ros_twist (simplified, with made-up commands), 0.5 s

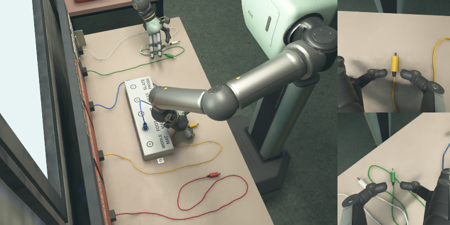R 367 -336 74, -35 43 -83, 67 73 9, 25, tips 0 -23 129, 23 102 130, 0 20 130, -23 101 130. L 408 86 8, -53 -10 -84, -2 99 -11, 26, tips 0 23 131, 23 -103 129, 0 -21 131, -23 -101 130. Base. Camera 730 797 1225, -18 -54 -82, -95 32 -1

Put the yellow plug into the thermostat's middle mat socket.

right_twist: {linear: {x: -0.001, y: 0.000, z: 0.001}, angular: {x: 0.00, y: 0.00, z: 0.00}}
right_gripper: {position: 0.025}
right_thumb: {thumb_x: 0.000, thumb_y: 0.000, thumb_z: 0.000}
right_index: {index_x: 0.000, index_y: 0.000, index_z: 0.000}
right_middle: {middle_x: 0.000, middle_y: 0.000, middle_z: 0.000}
right_ring: {ring_x: 0.000, ring_y: 0.000, ring_z: 0.000}
left_twist: {linear: {x: -0.001, y: 0.001, z: -0.021}, angular: {x: 0.03, y: -0.01, z: -0.01}}
left_gripper: {position: 0.026}
left_thumb: {thumb_x: 0.000, thumb_y: -0.002, thumb_z: -0.008}
left_index: {index_x: 0.000, index_y: 0.000, index_z: 0.000}
left_middle: {middle_x: 0.000, middle_y: 0.000, middle_z: 0.000}
left_ring: {ring_x: 0.000, ring_y: -0.003, ring_z: -0.001}
cmd_vel: {linear: {x: 0.000, y: 0.000}, angular: {z: 0.000}}
